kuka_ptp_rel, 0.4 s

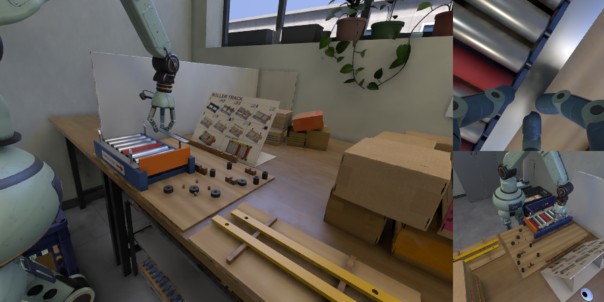R joints -17 37 99 6 41 12, 467 175 884, -7 8 -99, 100 1 -7, 19, tips 0 -23 147, 10 10 143, -11 10 144. Torso joints 292. Base. Camera 15 -581 1108, 71 62 -34, 67 -74 6

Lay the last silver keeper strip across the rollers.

PTP_REL {A1 0.33, A2 0.28, A3 0.09, A4 0.83, A5 -0.55, A6 -0.60}
GRIP(4.1)
